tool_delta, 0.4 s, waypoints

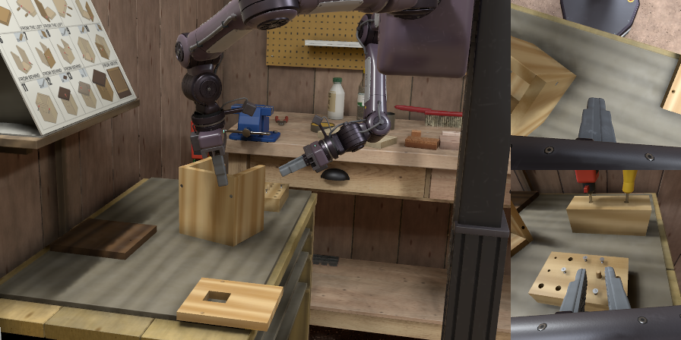R 92 497 1862, -88 47 -2, -2 1 100, 22. L -61 405 1427, 21 97 10, 0 11 -99, 0. Base. Camera 595, 1 26 97, 100 -2 0

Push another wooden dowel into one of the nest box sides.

R499500502500501500500 L488494537514506456500 B500500500
